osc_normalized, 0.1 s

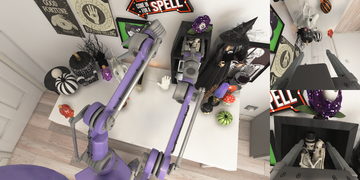R 703 413 444, 67 74 -10, 74 -67 0, 80. L 334 527 496, -55 49 -67, -66 -75 0, 80. Camera 190 -41 1213, 12 42 -90, 87 -49 -11

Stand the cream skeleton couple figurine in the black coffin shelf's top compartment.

[0.000, 0.000, 0.000, 0.000, 0.000, 0.000, -1.00, 0.000, 0.000, 0.000, 0.000, 0.000, 0.000, -1.00]
